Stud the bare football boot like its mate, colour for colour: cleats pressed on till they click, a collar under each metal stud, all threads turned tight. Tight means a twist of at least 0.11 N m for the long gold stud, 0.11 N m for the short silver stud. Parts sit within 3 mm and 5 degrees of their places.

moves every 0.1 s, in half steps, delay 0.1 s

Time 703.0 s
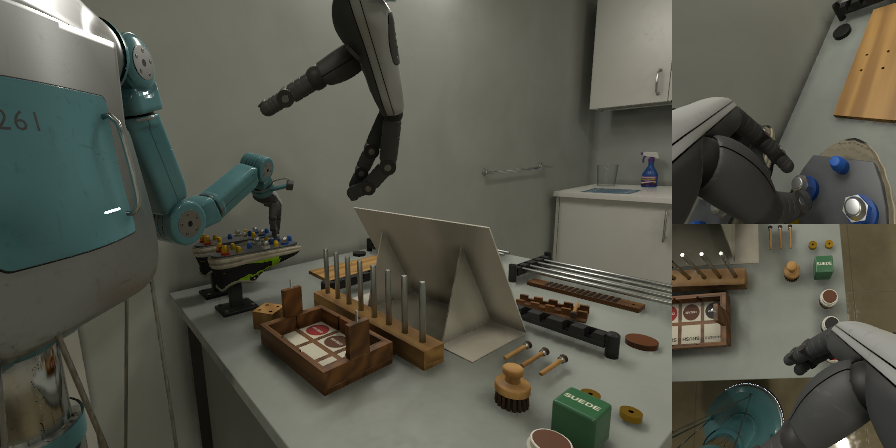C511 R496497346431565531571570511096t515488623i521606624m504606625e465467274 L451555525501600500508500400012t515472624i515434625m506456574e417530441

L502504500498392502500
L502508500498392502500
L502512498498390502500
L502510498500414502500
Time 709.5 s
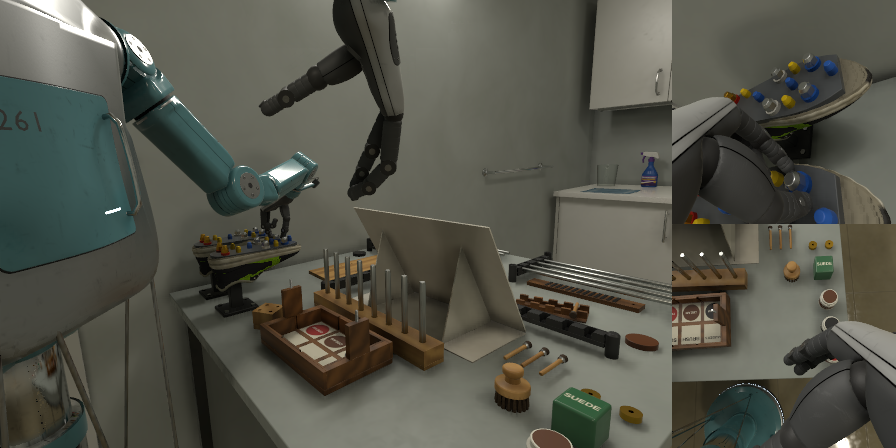C511 R496497346431565531571570511096t515488623i521606624m504606625e465467274 L452557525500600500595500469012t515473625i515434626m506457574e445517450

hold
hold
L502500500500488500500
L502500500500478500500t500496500i500504500e523480508
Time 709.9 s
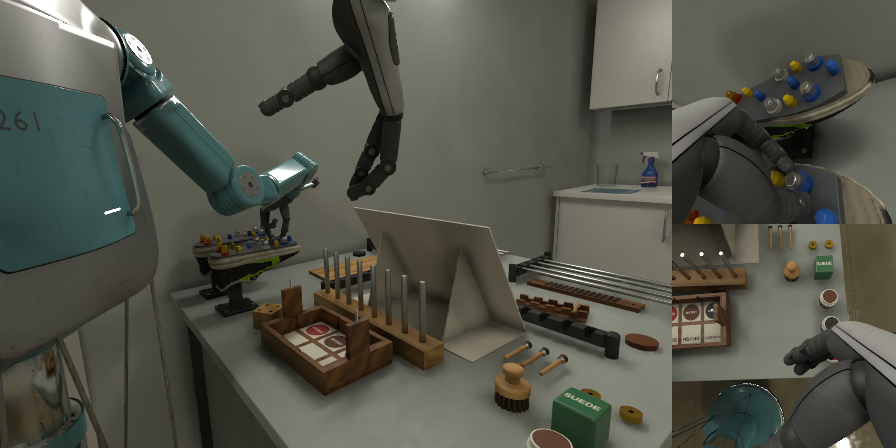C511 R496497346431565531571570511096t515488623i521606624m504606625e465467274 L452557524500600500595500470012t515473625i515434626m506457574e445517450

L500500500500482500500t500494500i500506500
L500500500t500494500i501507500
Lt500494500i501507500
Lt500497500i500502499
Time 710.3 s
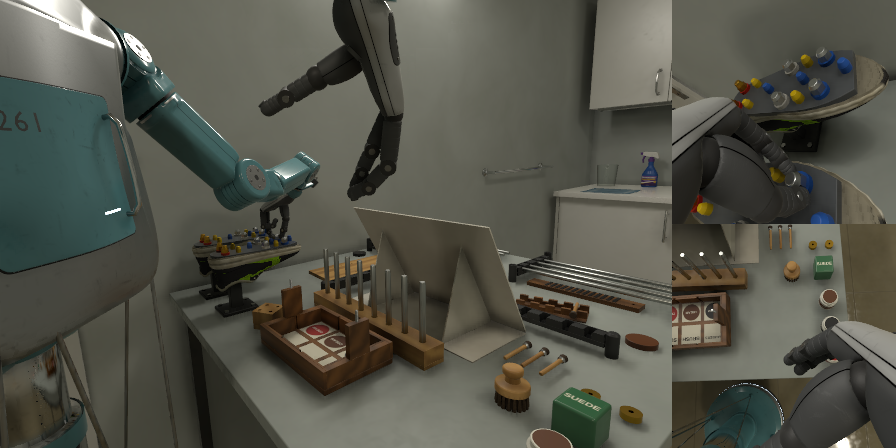C511 R496497346431565531571570511096t515488623i521606624m504606625e465467274 L452557524500600500598500480005t515468625i516439626m506457574e448514452

Lt500492497i501510496m500500499
Lt501484494i503517493m500500497
Lt502479492i504523491
L500500500500508500500m500500497
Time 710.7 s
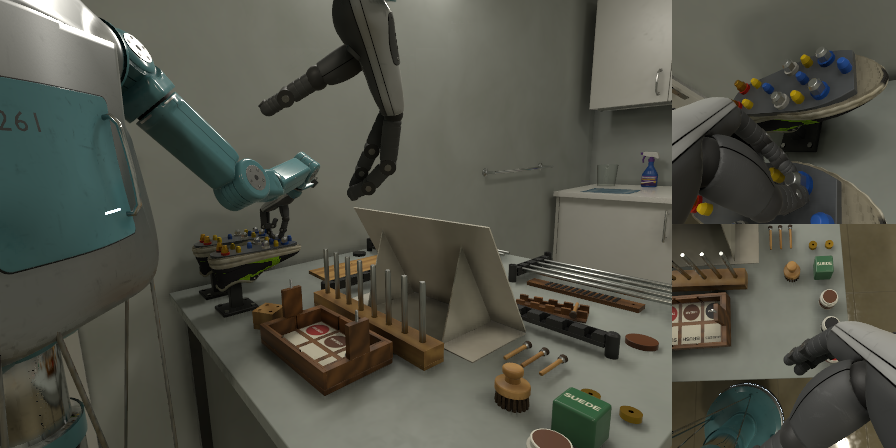C511 R496497346431565531571570511096t515488623i521606624m504606625e465467274 L452557524500600500598500480003t515466624i516440626m506456573e448514452

L500500500500546500500m500500497
L500500500500586500500m500500497
L500500500502608500500m500500497
L500500502500612500500
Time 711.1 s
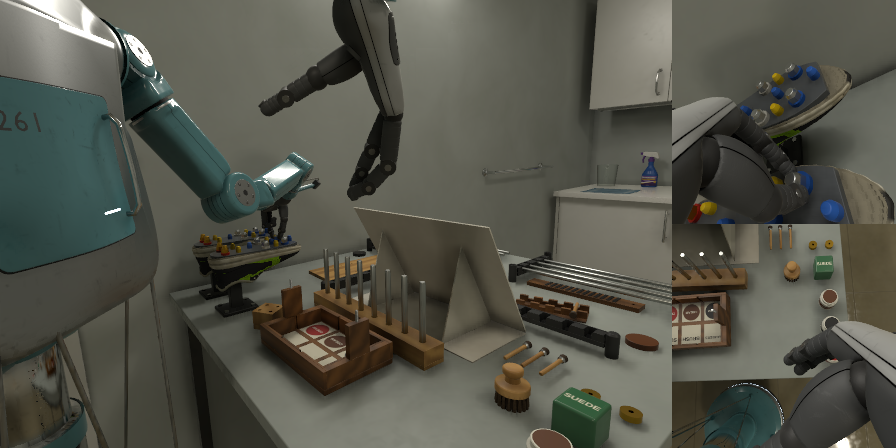C511 R496497346431565531571570511096t515488623i521606624m504606625e465467274 L451557525500600500582500442002t515466624i516441626m506456569e443520446

L500500502500612500500m500500497
L500500502500612500500e395532489
L500500502500612500500m500500497
L500500504500612500500
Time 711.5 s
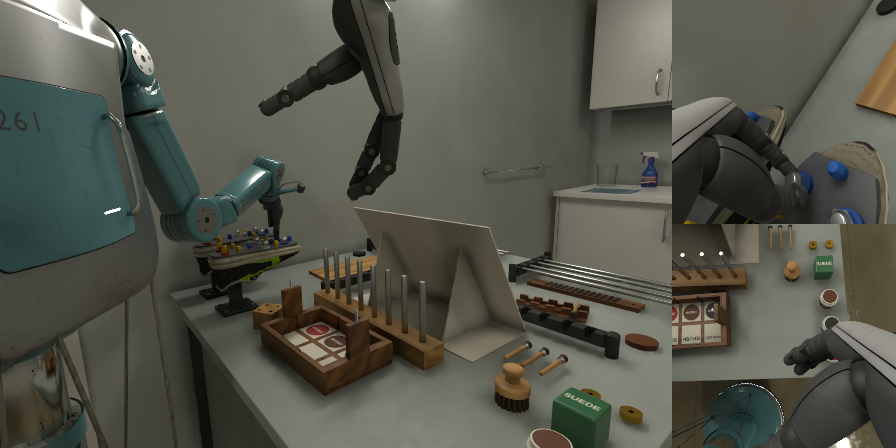C511 R496497346431565531571570511096t515488623i521606624m504606625e465467274 L451557525499600500514500401003t515466624i516441626m506456566e424530439

L502500504500612498500m500500497
L502500504498612498500
L502500504498612498500
L502500504498614498500
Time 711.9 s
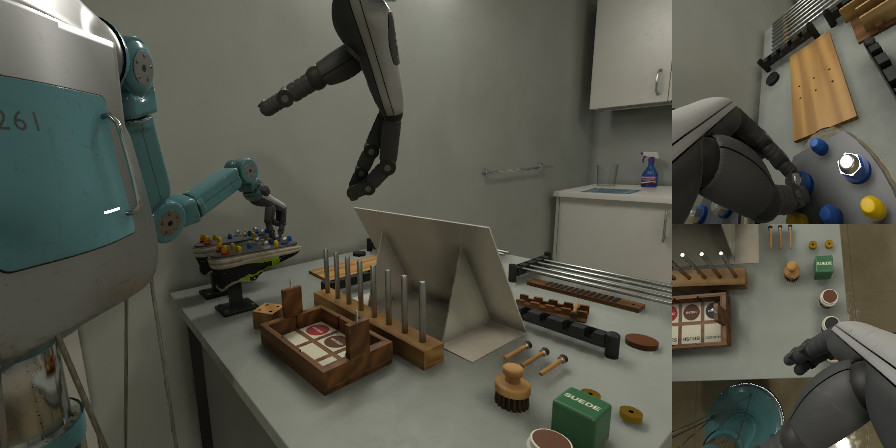C511 R496497346431565531571570511096t515488623i521606624m504606625e465467274 L452557525499600500438500421003t515467625i516441625m506456563e402529446

L502500502498614498500e463446581
L502500502498612500500
L504500502498612500500
L504500502500604498500t501484494i502515494m500499500
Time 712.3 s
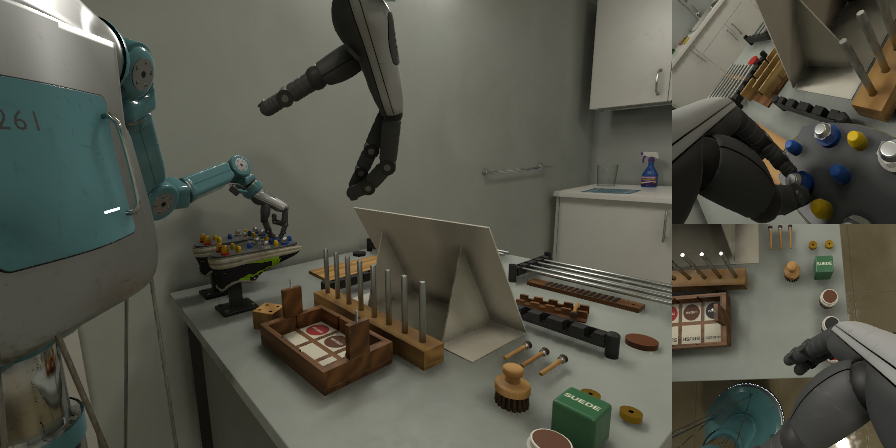C511 R496497346431565531571570511096t515488623i521606624m504606625e465467274 L452557525499600500400499491003t516467625i516442625m506456563e393518463

L502498502500568498500t500494498i501505498
Lt499500500i500499500m500501500
Lt499501500i500499500m500501500
Lt499501500i500498500
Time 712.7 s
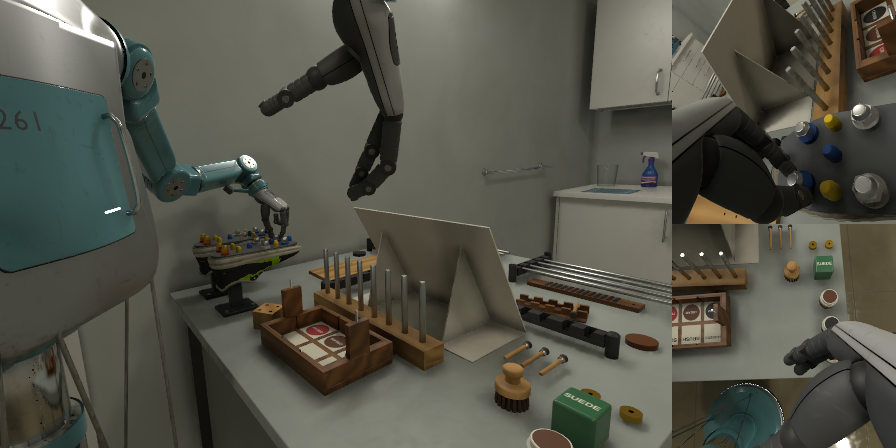C511 R496497346431565531571570511096t515488623i521606624m504606625e465467274 L452557525501600501405500531006t517469625i516440626m507456563e397509474

Lt499501500i500498500
L500500500498500500500t499504500i500494500m500500502
L500500500i499495500m500500504
Lt499502499
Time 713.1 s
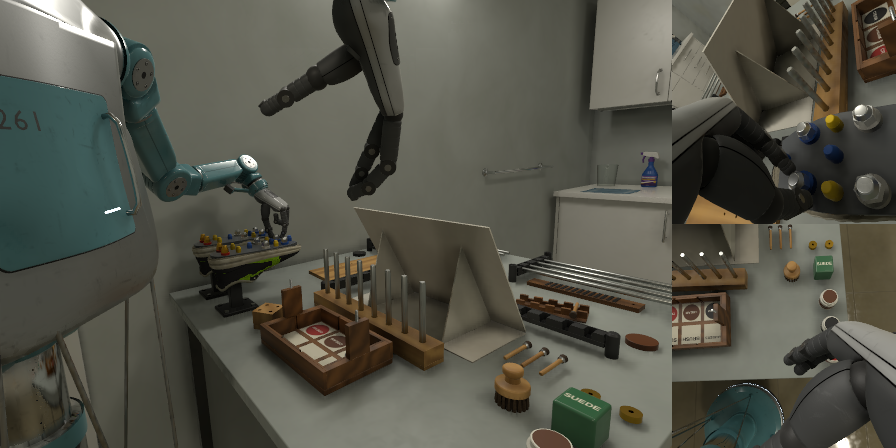C511 R496497346431565531571570511096t515488623i521606624m504606625e465467274 L452557525501600500405501531011t516472625i516436625m507456564e397509474

Lm500500507
L500500500500492502500
L500496500500456502500t500499500
L498492500500418500500m500500502e469554436
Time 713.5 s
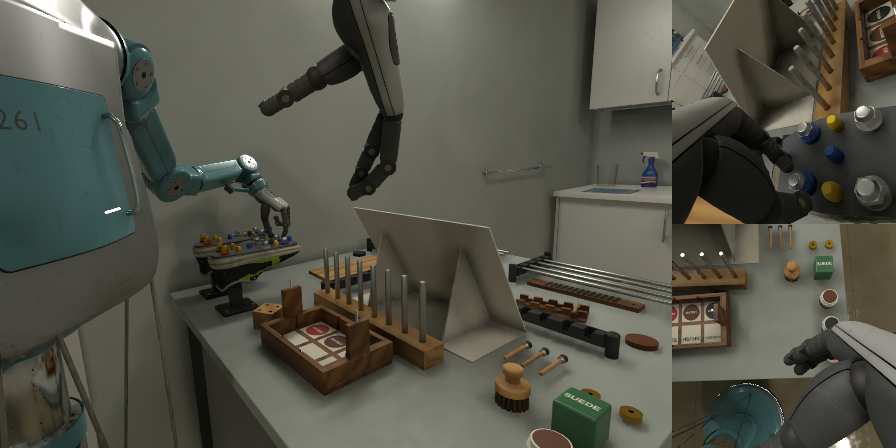C511 R496497346431565531571570511096t515488623i521606624m504606625e465467274 L452557525500600500403500526013t515473624i515434626m507457571e397509474

L496492498500396500500m500500502e475564420
L498494498500390500500m500500502e493560420
L500496500500390498500
L500498500500392498500
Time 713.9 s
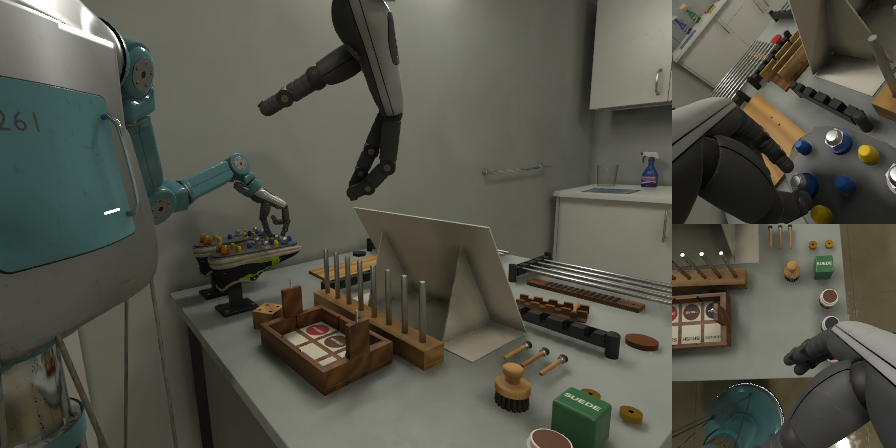C511 R496497346431565531571570511096t515488623i521606624m504606625e465467274 L452555525499600500411499454012t515472624i515434626m507457573e392520460

L500500500500392500500e563542433
L500500500500390502500
L500500498500390502500
L500502498500392502500
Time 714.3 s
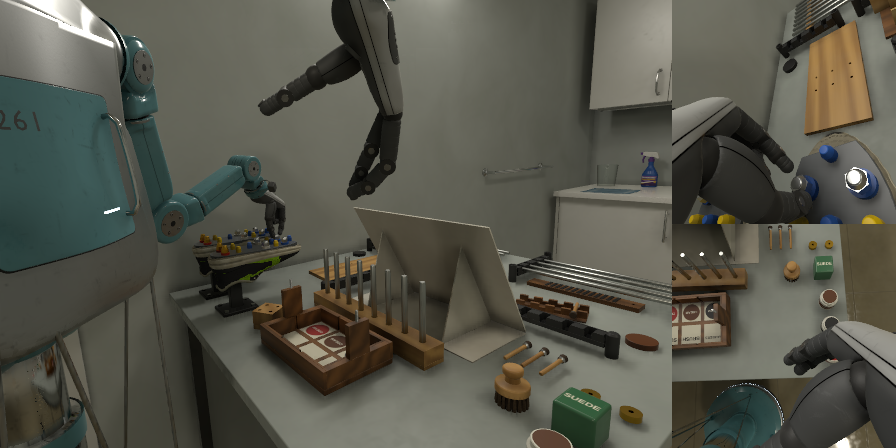C511 R496497346431565531571569511096t515488623i521606624m504606625e465467274 L452555525500600500470500405012t515472624i515434626m507457574e404529446

L500502498500392502500
L500502498500390502500
L500504498500390502500
L502504498498392502500e595458528
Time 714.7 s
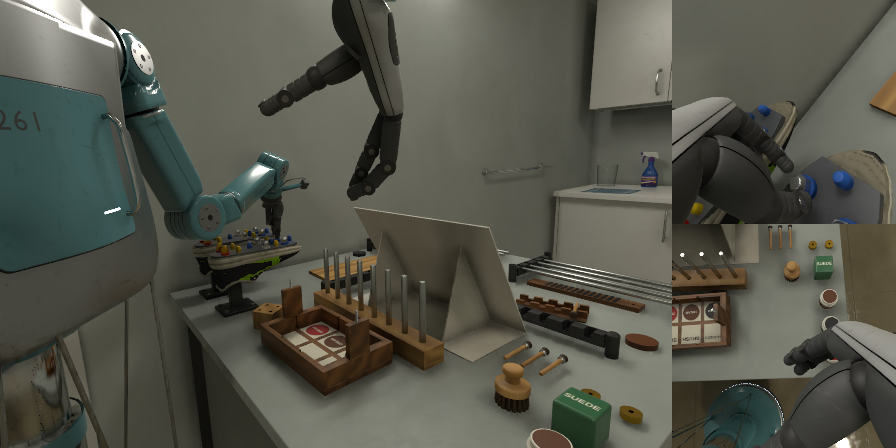C511 R496497346431565531571569511096t515488623i521606624m504606625e465467274 L451555525501600500546500411012t515472624i515434626m507457574e426529441

L502508500498392502500
L502510500500398502500
L500508498500434502500
hold
